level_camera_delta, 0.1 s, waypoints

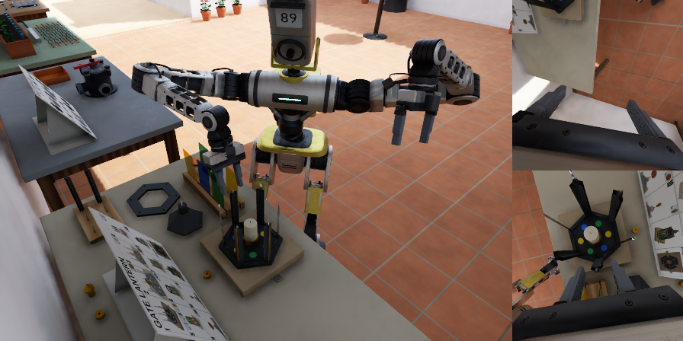R -82 648 756, 17 96 -24, -80 0 -60, 46. L 387 470 723, -9 92 -38, 83 28 48, 110. Base. Camera 873, -1 62 79, 100 1 0

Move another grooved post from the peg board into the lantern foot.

R390490510507536503500 L500500500500500499500 B500500500
